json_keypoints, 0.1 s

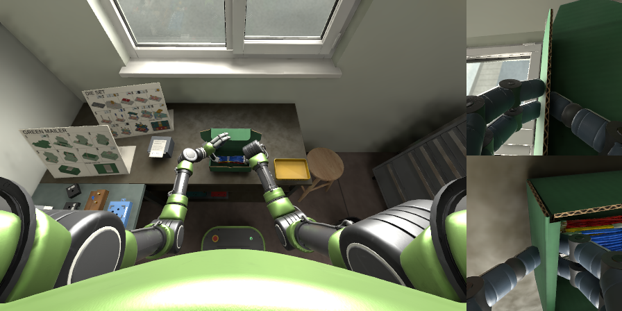R 533 -103 806, 27 24 -93, -6 97 23, 4, tips 0 -10 144, 12 11 147, -12 10 146. L 602 31 939, 57 -81 14, 23 0 -97, 0, tips 0 8 141, 12 -8 143, -12 -7 146. Base. Head 0 62. Camera 97 1 1688, 47 0 -88, 0 -100 0
{"right": {"points": [500.6, -131.7, 918.4, 533.5, -114.1, 803.7, 532.0, -91.3, 809.2], "thumb": [0.0, -10.1, 144.2], "index": [11.5, 10.6, 146.6], "middle": [-11.5, 10.4, 146.3]}, "left": {"points": [533.8, 128.3, 922.9, 604.4, 30.9, 929.7, 599.8, 31.0, 949.2], "thumb": [0.0, 7.5, 141.3], "index": [11.5, -7.7, 143.0], "middle": [-11.5, -7.5, 146.3]}, "base": [0.0, 0.0, 0.000], "head": [-0.001, 1.082]}

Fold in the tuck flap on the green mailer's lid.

{"right": {"points": [501.1, -131.9, 919.1, 534.0, -112.4, 804.9, 532.7, -93.0, 809.6], "thumb": [0.0, 12.5, 131.8], "index": [11.5, -10.7, 136.1], "middle": [-11.5, -9.8, 136.0]}, "left": {"points": [520.1, 127.5, 956.0, 589.8, 30.2, 943.0, 590.8, 30.3, 963.0], "thumb": [0.0, -3.8, 135.0], "index": [11.5, -6.0, 142.6], "middle": [-11.5, 23.0, 127.3]}, "base": [0.1, -0.1, 0.000]}
